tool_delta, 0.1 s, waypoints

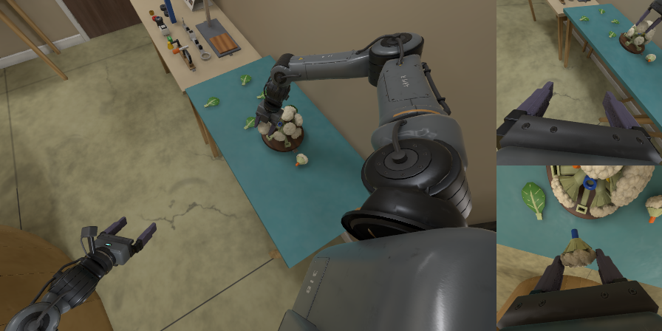R 67 742 516, -18 98 -10, 84 10 -53, 60. L -348 661 94, 19 66 73, 98 -7 -19, 94. Base. Camera 918, 0 91 41, 100 0 0

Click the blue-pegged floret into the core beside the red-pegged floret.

R518491496498505542490 L500500500 B500500501
